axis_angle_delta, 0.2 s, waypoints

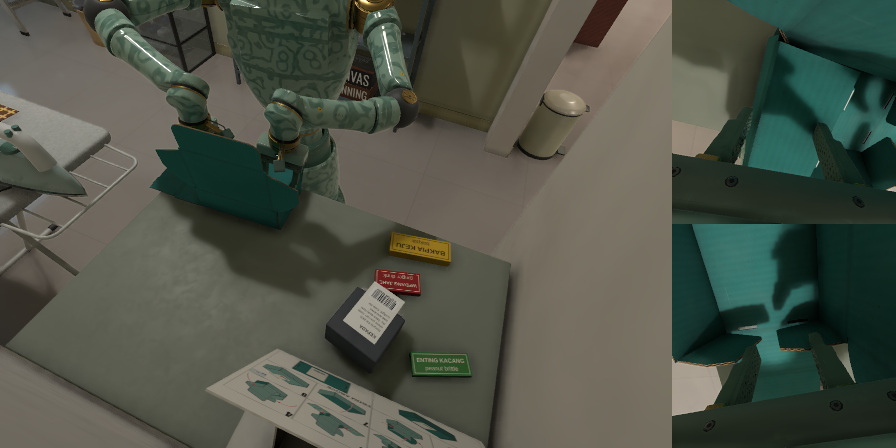R 538 -81 870, 3 0 -100, 100 0 3, 52. L 538 110 876, 3 -13 -99, -3 -99 13, 65. Base. Camera 1139 348 1532, -61 -8 -79, -22 97 6

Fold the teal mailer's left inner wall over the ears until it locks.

right position: 0.1 -0.1 -0.2; rotation: 0.13 0.99 0.00 4.8; gripper: 5.2
left position: 0.0 0.0 -0.4; rotation: 0.85 0.23 -0.47 0.8; gripper: 6.5
base: 0.0 0.0 0.0
